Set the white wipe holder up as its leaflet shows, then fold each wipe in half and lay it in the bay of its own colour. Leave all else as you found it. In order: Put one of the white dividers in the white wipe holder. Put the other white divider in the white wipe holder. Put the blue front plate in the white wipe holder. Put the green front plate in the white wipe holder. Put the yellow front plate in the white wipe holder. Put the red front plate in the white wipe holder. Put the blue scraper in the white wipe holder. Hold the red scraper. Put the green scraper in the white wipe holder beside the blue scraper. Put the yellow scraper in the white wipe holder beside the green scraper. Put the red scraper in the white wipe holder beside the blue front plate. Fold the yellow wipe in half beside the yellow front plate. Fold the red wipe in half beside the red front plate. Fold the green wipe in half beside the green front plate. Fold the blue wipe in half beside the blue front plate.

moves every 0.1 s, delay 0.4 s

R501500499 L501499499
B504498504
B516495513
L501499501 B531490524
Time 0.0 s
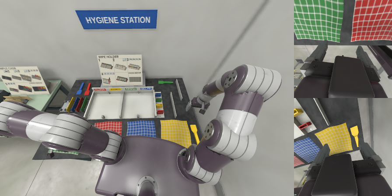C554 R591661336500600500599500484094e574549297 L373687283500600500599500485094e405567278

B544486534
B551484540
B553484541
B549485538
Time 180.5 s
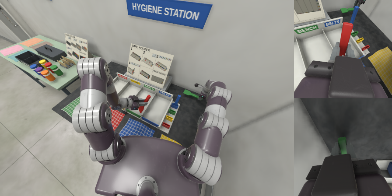C555 R629690385511598517446520418023e593600322 L500655351578550538544500410023e456558319

R494481491501485496500 L499502499498500503500
R495482490501486496500 L499502499499499503500
R495483490502487495500 L499501498499499503500
R494484490502487495500 L498501497499500503500
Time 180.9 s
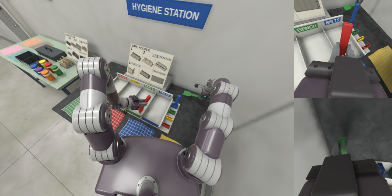C554 R628683382513597520465523409023e592588320 L500656351576554537544500410023e457557319

R494484490502487494500 L498502498499500503500
R494484490503487493500 L498502498498500503500
R494485490504487492500 L499502498498500503500
R494486490504487491500 L499501498499500503500
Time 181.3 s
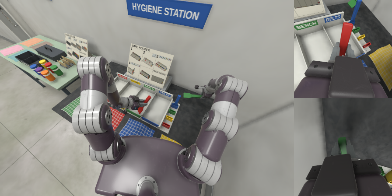C555 R626676378514596524483527405023e590577316 L499657351573557537545500411023e458556318

R494486490505487491500 L499501499499500503500
R494486490505487491500 L498501499499500503500
R494487489505488490500 L498501498499500503500
R494488490505488489500 L498501498499500503500
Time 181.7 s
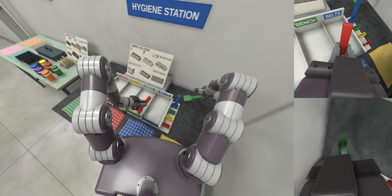C554 R623669374519592533508532406023e587568311 L499659350571562535544500410023e459555317

R493488490506489489500 L499502498498500503500
R494488489505490488500 L499502498498500503500
R494489489505490488500 L499501499499500503500
R494489490505490487500 L499500499
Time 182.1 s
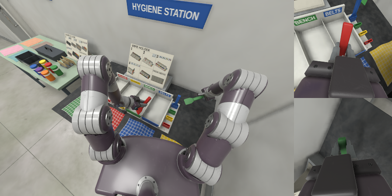C554 R621664370525586544530536412023e585561307 L499659350568565534544500410023e460554316

R494489490506490487500
R494489489506490487500
R494489489506491486500
R494490489506492486500e500499500 Le500500499
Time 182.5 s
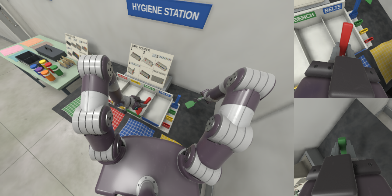C554 R619660366532578554550535421023e582556302 L498660350565569532544500410023e461553316

R493491489507493486500
R493491489507494486500
R493492489507494486500
R493492488507495486500 L499499499
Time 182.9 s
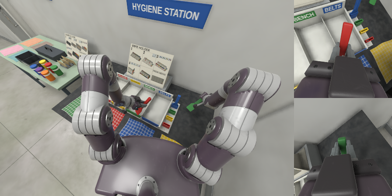C554 R617656363536567564565531431023e581554299 L499660350564569532544500410023e461553316

R492493487508496486500
R491493488509496486500
R489493488509496486500
R487494488509497486500
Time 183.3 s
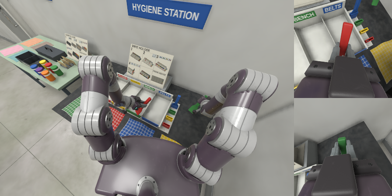C554 R614652358543551575578521441023e581556300 L498661350564569532544500410023e461553316

R485494488509498486500
R484495489509499488500
R483496489509499490500e493527517
R482497490507499493500e489524516
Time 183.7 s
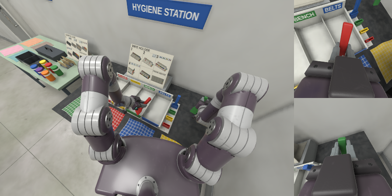C554 R610649353547533582585510448023e582562303 L498661350564569532544500410023e461553316

R479498491506500496500e483519514
R471498493505500497500e467516509 Le500500500
R464499495505499497500e454513504 Le500500502
R459499498505499498500
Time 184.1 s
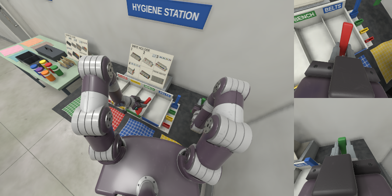C554 R605647349549516586587501450023e580572309 L498661350564569532544500410023e461553316

R457500500504499498500
R458500503
R461500505502500499500
R467500506
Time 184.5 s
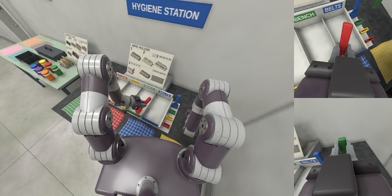C554 R592645345549505587587499451023e567577313 L498660350564570532544500410023e461552315

R473500507
R477500508
R479501509
R481502509
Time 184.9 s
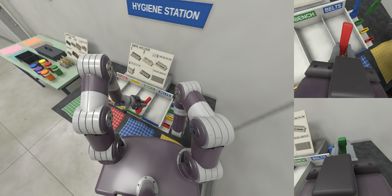C554 R575646346548500588588499452023e543580313 L499660350564569532544500410023e462552316

R484501507500499500500
R490500504
hold
hold
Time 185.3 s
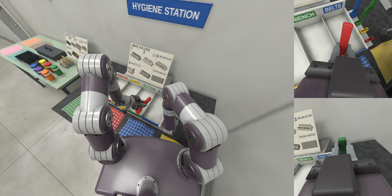C554 R564646350548500588588500452023e531579310 L499660350564569532544500410023e462552316

hold
hold
hold
R501499499
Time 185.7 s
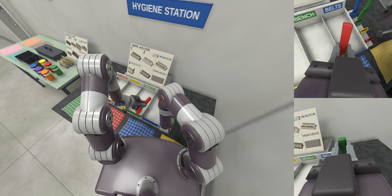C554 R560647352548500588588500452023e527579309 L499660350565569532544500410023e462552316

R502500499
hold
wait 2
R500500498
R500502498
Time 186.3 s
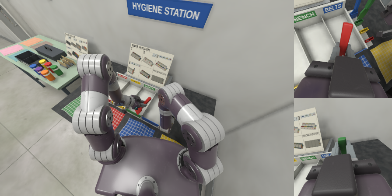C554 R560647352548500588588500452023e528579309 L499660350565569532544500410023e462552316

R501504498
R501505499
R501506499
R500505498
R500505498
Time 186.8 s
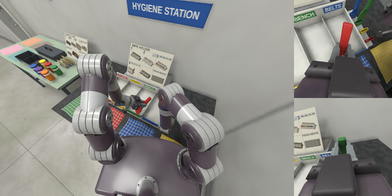C554 R560648352548500588588500452023e527580309 L499660350565569532544500410023e462552316

R500505499
R500505499
R501499499
hold
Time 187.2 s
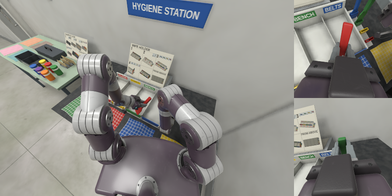C554 R560650352548500588588500452023e527583310 L499660350564569532544500410023e462552316

hold
R500499499
hold
hold
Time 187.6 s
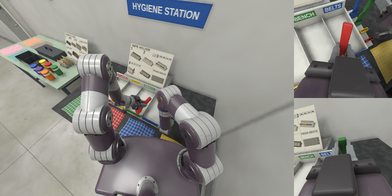C554 R560651352548499588588500452023e527585311 L499660350565569532544500410023e462552316

hold
R500499499
R499499498
R498499498
R498499499
R499501499
